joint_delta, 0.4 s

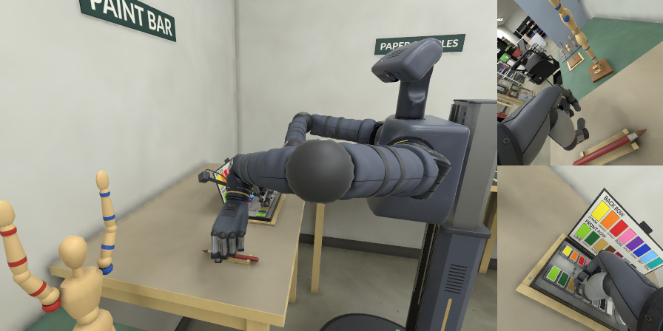R joints 96 15 -100 113 56 -84 98, 473 35 39, -2 0 -100, 100 7 -2, 0, tips 11 39 124, 18 49 125, 6 44 70, -10 41 62, -21 40 56. L joints 112 57 -120 112 74 -108 145, 463 387 49, -1 5 -100, 7 -100 -5, 7, tips 17 -31 106, 18 -62 108, 6 -44 74, -10 -40 66, -21 -39 60. Torso joints 616. Camera 226 866 433, 33 -90 -28, -94 -34 -1

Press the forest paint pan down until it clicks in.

R479454479462478512519500t504503499i500500499m500500501r500500501l500500501 L498496500496501500500499t500500500i500500500m500500499r500500499l500500499
